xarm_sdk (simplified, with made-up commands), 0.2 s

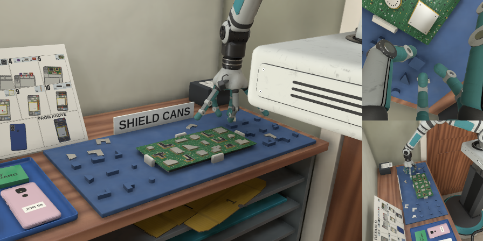R 590 -295 58, -1 1 -100, 87 -49 -1, 40, tips 0 -28 147, 108 -35 134, 16 22 147, -16 23 147, -113 -37 129. Base. Camera -129 623 474, 66 -66 -36, -69 -72 5
arm.set_servo_cartesian([590.1, -295.0, 57.9, -179.4, -0.2, 60.5])
arm.set_gripper_position(215)
arm.move_thumb(0.0, -28.4, 146.7)
arm.move_index(107.6, -34.9, 134.0)
arm.move_middle(16.4, 22.3, 147.0)
arm.move_ring(-16.1, 22.8, 146.7)
arm.move_little(-112.5, -36.8, 129.5)
base.move(0.0, 0.0, 0.0)

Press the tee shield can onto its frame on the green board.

arm.set_servo_cartesian([610.7, -340.5, 55.7, -179.8, -0.2, 66.5])
arm.set_gripper_position(216)
arm.move_thumb(0.0, -28.5, 146.7)
arm.move_index(110.8, -35.8, 130.7)
arm.move_middle(16.4, 22.5, 146.9)
arm.move_ring(-16.1, 23.0, 146.7)
arm.move_little(-112.8, -36.9, 129.4)
base.move(-0.1, 0.0, 0.0)
